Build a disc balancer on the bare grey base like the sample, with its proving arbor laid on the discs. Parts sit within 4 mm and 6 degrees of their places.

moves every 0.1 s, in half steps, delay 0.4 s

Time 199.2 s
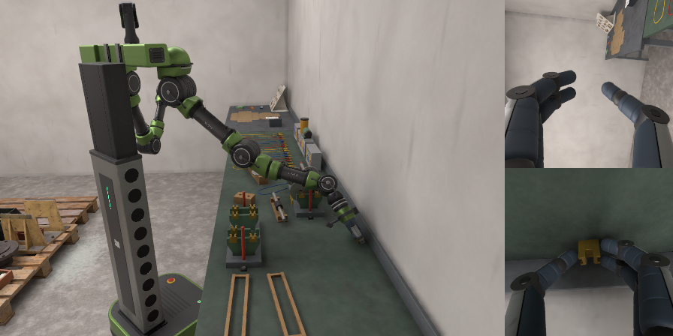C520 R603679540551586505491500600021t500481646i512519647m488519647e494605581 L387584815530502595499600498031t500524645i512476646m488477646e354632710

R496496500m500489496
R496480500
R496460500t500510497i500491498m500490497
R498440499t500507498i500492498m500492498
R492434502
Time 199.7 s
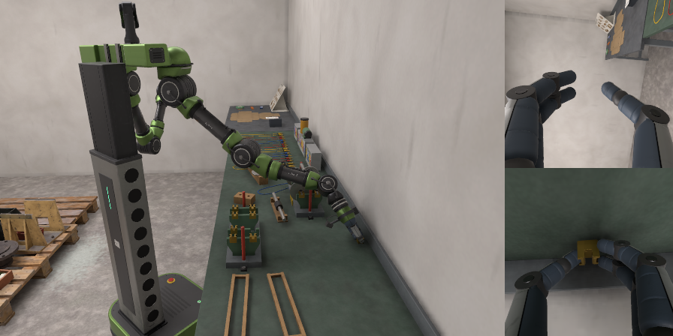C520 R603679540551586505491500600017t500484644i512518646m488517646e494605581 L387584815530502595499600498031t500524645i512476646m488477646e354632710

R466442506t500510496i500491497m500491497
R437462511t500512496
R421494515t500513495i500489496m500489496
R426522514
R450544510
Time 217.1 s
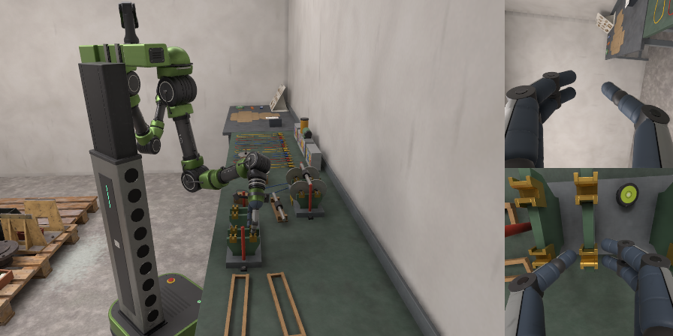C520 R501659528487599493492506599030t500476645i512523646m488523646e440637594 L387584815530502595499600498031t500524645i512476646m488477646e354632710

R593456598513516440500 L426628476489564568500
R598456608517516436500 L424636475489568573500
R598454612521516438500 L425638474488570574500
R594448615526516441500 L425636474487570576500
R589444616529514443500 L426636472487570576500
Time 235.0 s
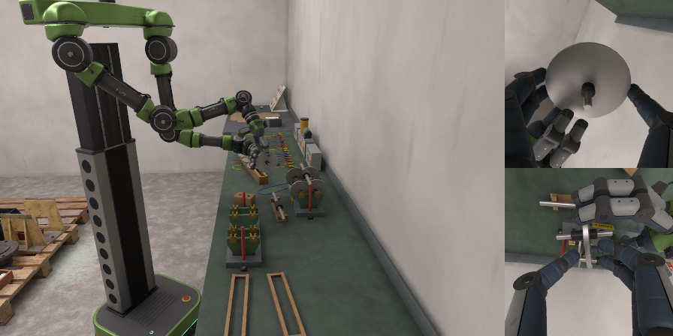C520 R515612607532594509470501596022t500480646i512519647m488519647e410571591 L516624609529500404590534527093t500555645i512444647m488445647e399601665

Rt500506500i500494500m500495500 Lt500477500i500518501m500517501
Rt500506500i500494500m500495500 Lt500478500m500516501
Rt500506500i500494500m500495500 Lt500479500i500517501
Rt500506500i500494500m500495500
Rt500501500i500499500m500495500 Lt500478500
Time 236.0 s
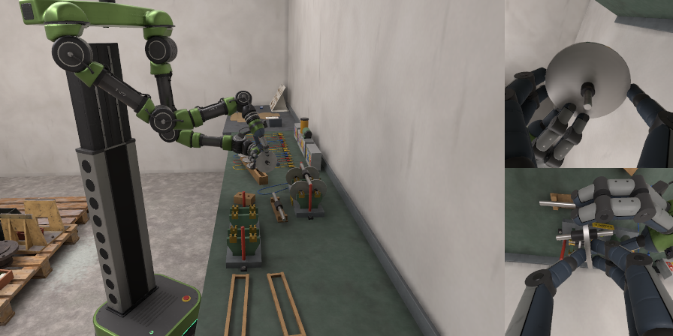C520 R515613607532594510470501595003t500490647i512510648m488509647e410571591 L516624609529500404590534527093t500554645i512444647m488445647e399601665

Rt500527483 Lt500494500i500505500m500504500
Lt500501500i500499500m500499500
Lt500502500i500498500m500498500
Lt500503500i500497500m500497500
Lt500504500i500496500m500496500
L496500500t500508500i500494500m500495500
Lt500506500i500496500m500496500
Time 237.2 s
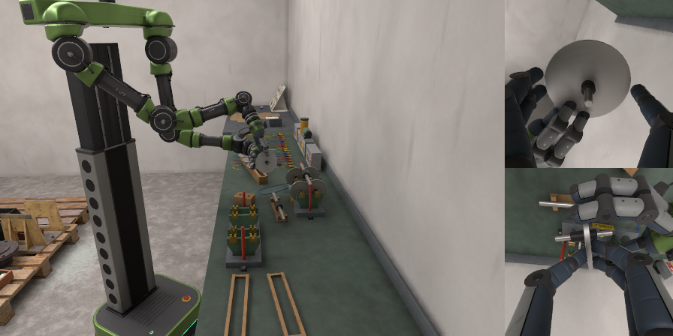C520 R515613607532594510470501595000t500492645i512509647m488509646e410571591 L516623609529500404590534527108t500563645i512437647m488439647e399601665

hold
hold
R496494500
R496492500
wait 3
L491498518
R494496494 L485498540
R490502482500502500500 L476498572
R484508465500506500500 L468500595503500499500t500501500i500499500m500499500
R475518441503510499500 L467508618517494499500
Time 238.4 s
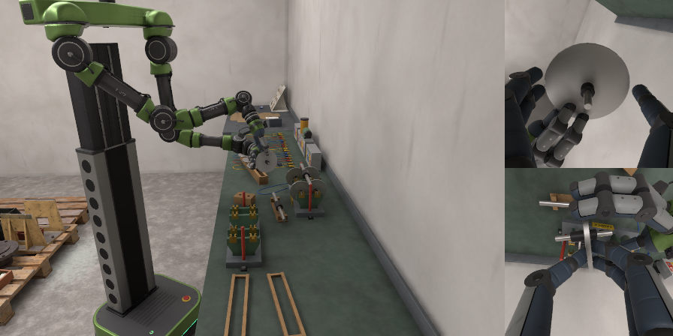C520 R515613607532594510470501595000t500492645i512509647m488509646e410571591 L516624609529500404590534527110t500564645i512437647m488437647e399601665

R468524420503514499500 L467518632534488497500
R463532403504518500500t500526484m500478488 L472528640552484499500
R460534392504520500500 L476534644562482502500
R457536388504522500500 L480538646568480508500
R457538388504520500500 L483540649570480512500
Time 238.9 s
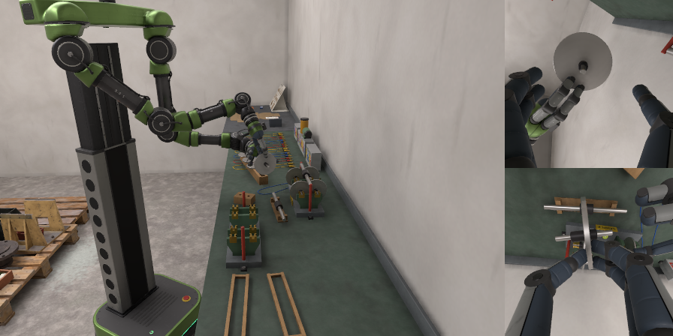C520 R513614603533594509473500596000t500492645i512509647m488509646e408573588 L512624624529502404590533528111t500565645i512436647m488437647e394601664

R457540388504520500500 L483542649570482516500
R460542392503520499500 L483540649568484520500
R466550412502516501500 L483540649566484523500
R474558438502512501500 L483542649565484527500
R485564467 L485542650563486531500
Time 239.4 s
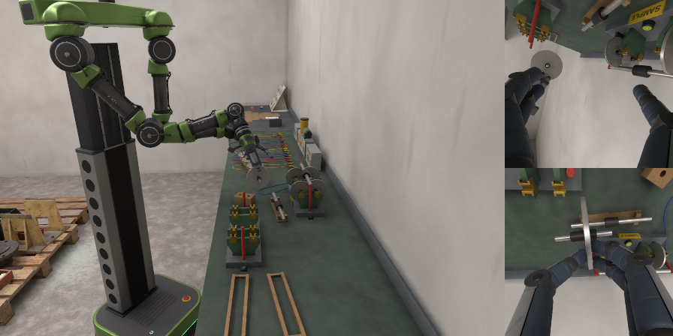C520 R505623579534594508488496599000t500492645i512509647m488509646e398584576 L508633658541546421583516553112t500565645i512436647m488436647e389600661

R492564486 L486542648560488536500
R495556497 L488542649558488539500
R496548500 L487542646556488543500
R496528500 L489538638550490544500
L490534622544492543500
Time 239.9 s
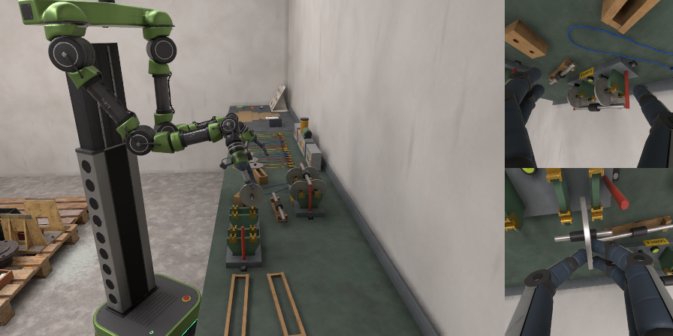C520 R499636564534594506497494600000t500492645i512509647m488509646e394587571 L505644690536582456576503565112t500565645i512436647m488436647e396601664

L494526596534494537500
L493518570526494527500
L497508540516496516500
L496502519
hold
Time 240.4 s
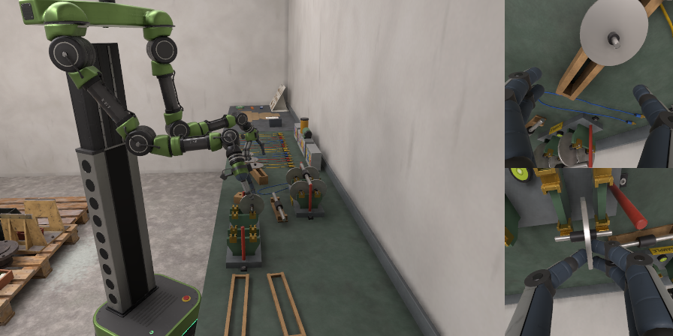C520 R499644564534594506497495600000t500492645i512509647m488509646e393587571 L502652717513598488571500571112t500565645i512436647m488436647e407600670

hold
hold
R499500502
R502502504500498500500
R502504504
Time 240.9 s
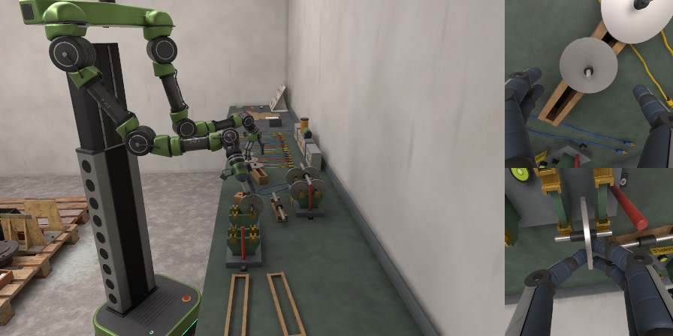C520 R499644564534594506498495600000t500492645i512509647m488509646e393587571 L502655727500600499569500573112t500565645i512436647m488436647e413599673

R500504500
R497508498
R497508498
R496506500
hold
Rt500526485i500476487
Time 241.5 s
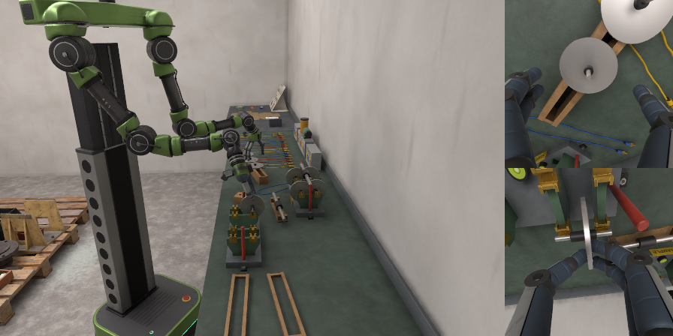C520 R500646564533594506497495600000t500492645i512509647m488509646e394587571 L502655727500600499569500573112t500565645i512436647m488436647e413599673

hold
hold
R497504498
R497510498t500520489i500482491m500483492
R497510498t500507497i500493498m500494498
Rt500499500i500501500m500501500
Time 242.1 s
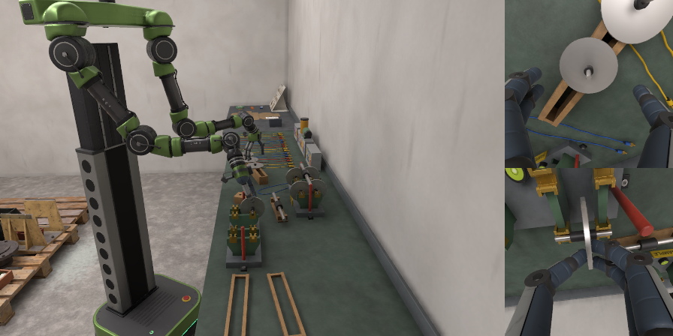C520 R500647564533594506497495600000t500492645i512509647m488509646e394587572 L502655727500600499569500573112t500565645i512436647m488436647e413599673

Rt500498500i500502500m500502500
Rt500497500i500503500m500503500
Rt500497499i500504499m500504499
Rt500494500i500505500m500505500
Rt500495500i500504500m500503500
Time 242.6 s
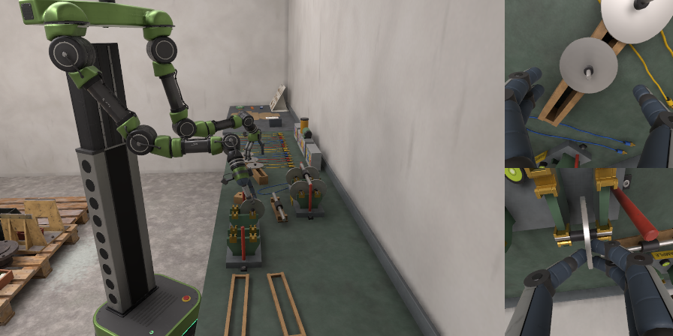C520 R500649564534594506497495600003t500490645i512510647m488510647e394587571 L502655727500600499569500573112t500565645i512436647m488436647e413599673

hold
Rt500499500
hold
hold
hold
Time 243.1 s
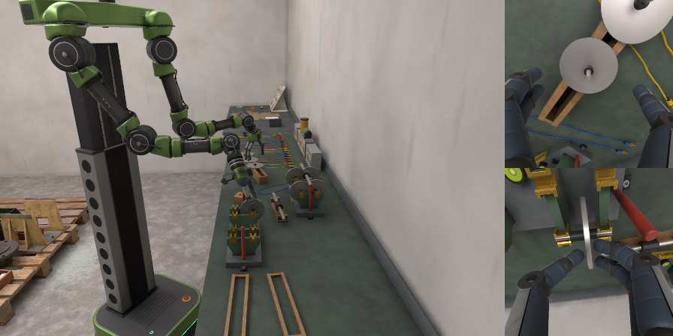C520 R500649564534594506497495600013t500484645i512515647m488515646e394587571 L502655727500600499569500573112t500565645i512436647m488436647e413599673

hold
R497502501
hold
hold
hold
R498480499 L498516499
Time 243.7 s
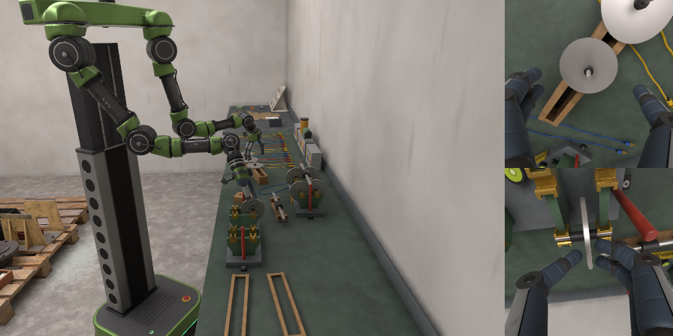C520 R500649564534594506497495600015t500483645i512516647m488515646e394587571 L502655727500600499569500573112t500565645i512436647m488436647e413599673

R497462498 L497536498501500498500
R497448498 L497558498
R497450498 L497568498
R498464499 L498564499
L498552499
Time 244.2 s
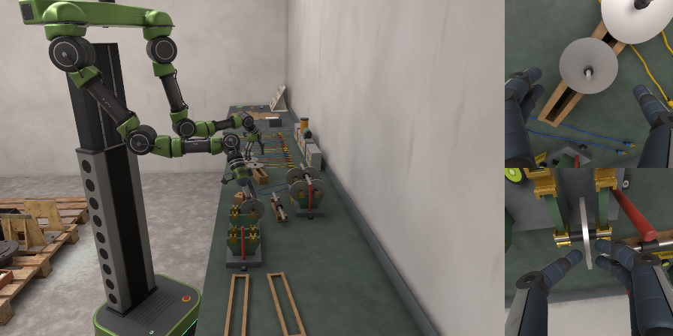C520 R500648564533594506497495600015t500483645i512516647m488515646e394587572 L502657727500600499569500573112t500565645i512436647m488436647e413599673

R497492501 L498530499
hold
hold
L497498498t500495500i500504500m500504500
Lt500489500i500511500m500511500
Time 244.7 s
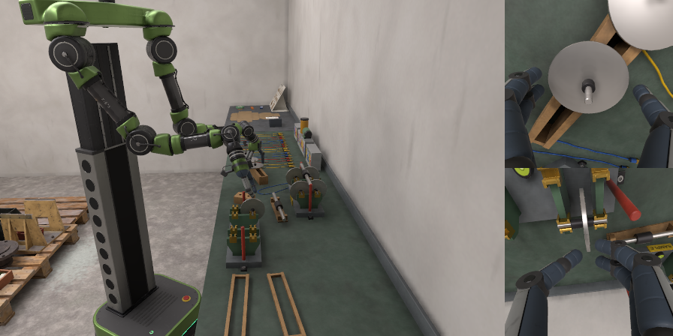C520 R500640564534594506497495600015t500483645i512516647m488515646e394587571 L502670727500600500569500573112t500565645i512436647m488436647e414599674

Lt500491502i500506501m500506501
Lt500498500i500502500m500501500
Lt500499500i500500499m500499500
Lt500486500i500511500m500510500
Lt500473499i500521500m500521500
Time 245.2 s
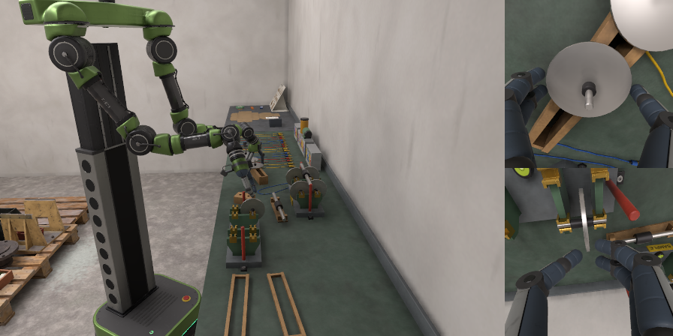C520 R500640564534594506497495600015t500483645i512516647m488515646e394587572 L502670727501600500569500572097t500557646i512443647m488444647e414599674

Lt500466497i500527500m500526499
L497494501
L497480501t500469497
L497462501t500473498i500524500m500522500
R497498498 L498438499t500476499i500522500m500520500
L498422499t500478499i500521500m500519500
L497422498t500479499i500519500m500517500
L498434499t500480500
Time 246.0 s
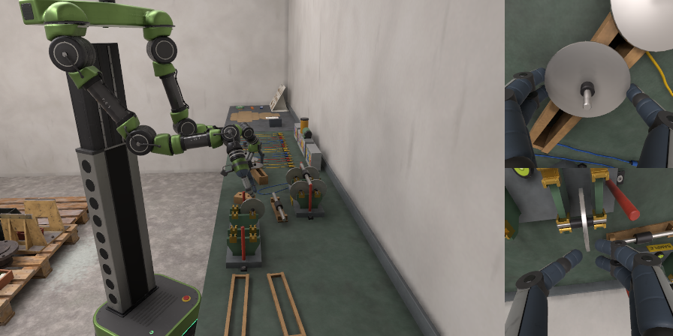C520 R500640564534594506497495600015t500483645i512516647m488515646e394587572 L502670727500600500569500573092t500554645i512444646m488445647e414599674

L497458498t500480500i500518501m500516500
Lt500481500i500517501m500515500
L497490501
Lt500482500
hold
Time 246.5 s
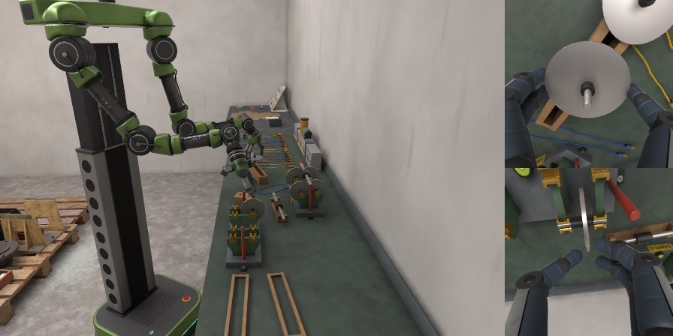C520 R500640564534594506497495600015t500483645i512516647m488515646e394587571 L502657727501600500569499573092t500554645i512444646m488445647e412599673

R496496500t500497500i500503499m500504500 L498494496499500497500
R486486503 L505490480497504493500
R476470509t500497500i500503500 L513486459493506489500
R466446514498500499500 L526480429486512480500
R463424520 L533476403481516473500
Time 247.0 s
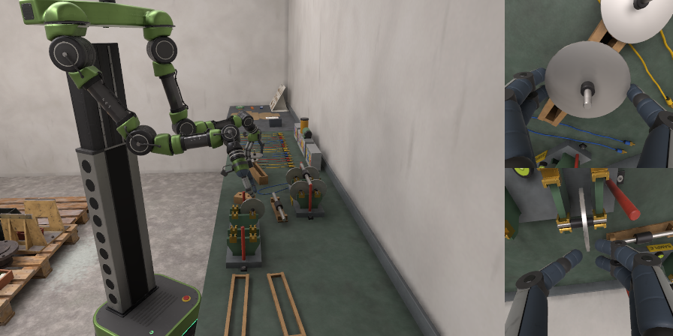C520 R500640564534594506497495600015t500483645i512516647m488515646e394587571 L502655727501600500569500572093t500554645i512444646m488445647e413599673

R474398517496500500500 L538472378475518468500
R494382510496500500500 L540468363471520466500i500516500m500514500
R527376498496500500500 L539466353467522466500
R553382485496500500500 L538466350466522468500
R569400478 L535468348462522470500
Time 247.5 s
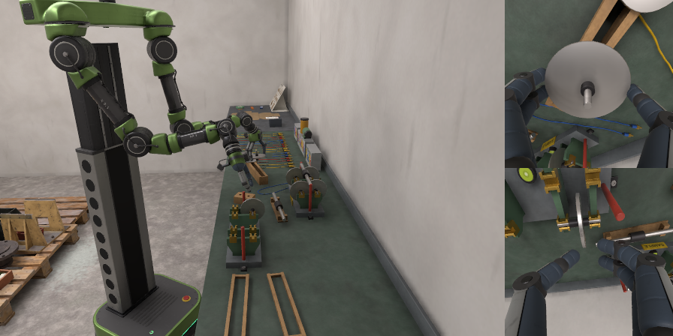C520 R495631567534594505497496600021t500480645i512519647m488519646e390589573 L507653715512599491574497568093t500554645i512444647m488445647e407600670

R568420476496502500500 L532468349460522474500t500484500i500515501
R557442478 L528466349458522477500m500513501
R540458484 L523466348457522479500t500485501i500514501
R522476490 L518466345455520482500m500512501
L515468346455520485500
